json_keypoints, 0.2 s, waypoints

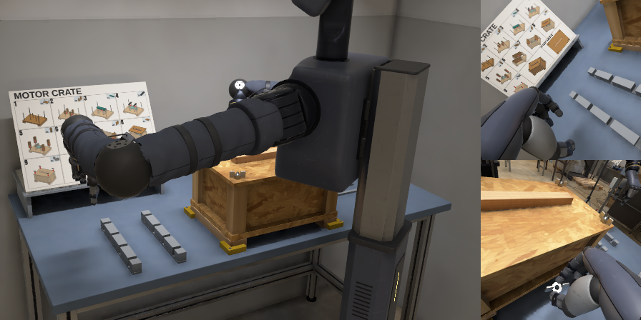R 415 -277 148, -30 -3 -95, -10 99 0, 6, tips 15 31 124, 16 60 126, 7 44 66, -10 41 59, -21 41 54. L 516 282 182, 0 0 -100, -63 77 0, 26, tips 15 -18 124, 15 -75 125, 6 -43 74, -10 -40 66, -21 -39 60. Base. Camera -384 1159 737, 46 -82 -35, -86 -51 4
{"right": {"points": [451.3, -273.1, 262.2, 416.2, -289.5, 147.9, 413.7, -264.1, 147.8], "thumb": [15.4, 31.1, 124.1], "index": [16.0, 59.6, 125.6], "middle": [6.7, 43.7, 66.4], "ring": [-9.5, 41.4, 59.2], "little": [-21.3, 40.6, 53.8]}, "left": {"points": [515.5, 282.2, 301.9, 501.1, 299.5, 181.8, 530.3, 263.8, 182.0], "thumb": [14.9, -18.3, 124.5], "index": [14.5, -75.5, 125.1], "middle": [6.3, -43.5, 74.2], "ring": [-9.8, -39.9, 65.9], "little": [-21.4, -38.9, 59.5]}, "base": [0.0, 0.0, 0.000]}

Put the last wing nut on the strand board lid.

{"right": {"points": [447.4, -277.2, 307.0, 411.7, -289.6, 192.7, 410.3, -269.7, 192.7], "thumb": [15.5, 35.4, 122.9], "index": [16.7, 54.6, 124.3], "middle": [6.6, 43.7, 66.3], "ring": [-9.6, 41.6, 59.1], "little": [-20.9, 39.9, 53.4]}, "left": {"points": [515.4, 282.3, 302.0, 501.0, 299.8, 181.9, 530.5, 263.7, 182.1], "index": [14.5, -75.1, 125.0], "middle": [6.3, -43.5, 74.3], "ring": [-9.8, -40.1, 65.2], "little": [-21.2, -38.9, 59.6]}}
